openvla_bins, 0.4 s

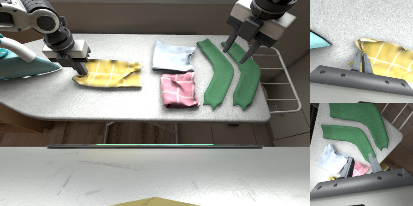R 220 -136 403, 0 41 91, 70 65 -29, 43. L -257 -114 524, 0 40 92, 100 0 0, 7. Base. Head 0 66. Camera 1324, 0 -41 -91

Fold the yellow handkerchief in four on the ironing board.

128 128 128 128 128 128 100 128 127 126 128 128 128 17 128 128 128 128 128
